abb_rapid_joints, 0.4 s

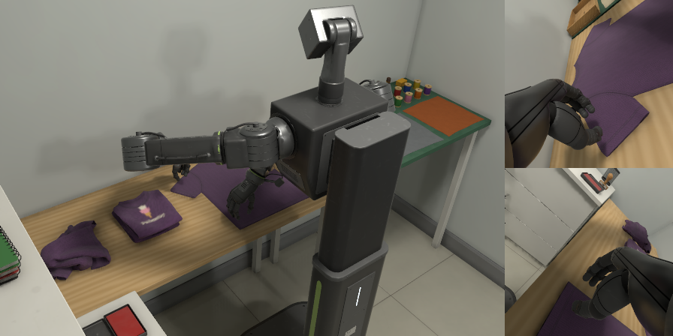R joints 62 12 -109 115 37 -48 29, 244 127 50, 0 0 -100, 0 100 0, 31, tips 13 17 105, 17 60 105, 4 60 105, -10 60 102, -23 62 92. L joints 78 52 -110 89 114 -30 -50, 512 200 61, -1 0 -100, -39 92 0, 23, tips 13 -25 103, 18 -60 105, 4 -61 105, -10 -62 102, -23 -64 92. Torso joints 761. Base. Camera -800 892 1181, 64 -49 -59, -59 -81 3
T_ROB_R: MoveAbsJ [61.6,11.8,-109.3,115.1,36.7,-47.8,29.0], vmax, fine, tool0;
T_ROB_R: g_MoveTo 30.8;
T_ROB_R: Set_thumb [12.8,16.6,104.7];
T_ROB_R: Set_index [17.5,59.9,105.3];
T_ROB_R: Set_middle [3.6,60.1,105.3];
T_ROB_R: Set_ring [-10.3,60.3,102.2];
T_ROB_R: Set_little [-23.4,62.2,91.6];
T_ROB_L: MoveAbsJ [77.8,51.9,-110.1,89.0,113.9,-30.4,-49.7], vmax, fine, tool0;
T_ROB_L: g_MoveTo 22.9;
T_ROB_L: Set_thumb [13.3,-24.8,103.0];
T_ROB_L: Set_index [17.5,-59.7,104.6];
T_ROB_L: Set_middle [3.5,-61.0,104.7];
T_ROB_L: Set_ring [-10.3,-62.2,102.2];
T_ROB_L: Set_little [-23.3,-63.7,91.7];
Set_torso [761.4];
Set_base [0.0,0.0,0.0];

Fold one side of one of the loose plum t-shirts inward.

T_ROB_R: MoveAbsJ [61.1,11.5,-109.6,114.3,36.5,-47.2,28.5], vmax, fine, tool0;
T_ROB_R: g_MoveTo 27.6;
T_ROB_R: Set_thumb [12.8,18.5,104.7];
T_ROB_R: Set_index [17.5,58.9,105.3];
T_ROB_R: Set_middle [3.6,59.1,105.3];
T_ROB_R: Set_ring [-10.3,59.6,102.2];
T_ROB_R: Set_little [-23.4,61.9,91.6];
T_ROB_L: MoveAbsJ [73.9,50.9,-107.5,85.8,116.6,-31.8,-56.5], vmax, fine, tool0;
T_ROB_L: g_MoveTo 31.8;
T_ROB_L: Set_thumb [12.3,-16.8,105.0];
T_ROB_L: Set_index [17.5,-61.7,105.6];
T_ROB_L: Set_middle [3.5,-62.0,105.8];
T_ROB_L: Set_ring [-10.4,-61.8,102.1];
T_ROB_L: Set_little [-23.2,-63.4,91.7];
Set_base [0.0,-0.1,0.0];
